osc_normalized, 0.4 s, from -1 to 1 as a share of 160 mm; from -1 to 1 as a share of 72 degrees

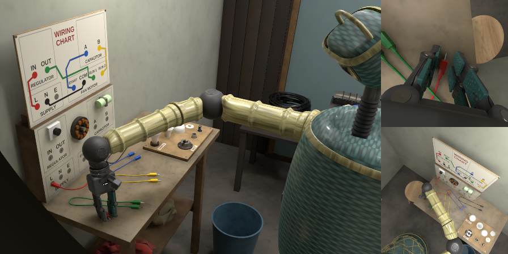R 726 206 25, -19 8 -98, 37 93 0, 26. Camera 15 937 907, 43 -77 -48, -86 -51 5

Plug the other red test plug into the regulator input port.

[0.000, 0.000, 0.000, 0.000, 0.000, 0.000, 0.80]
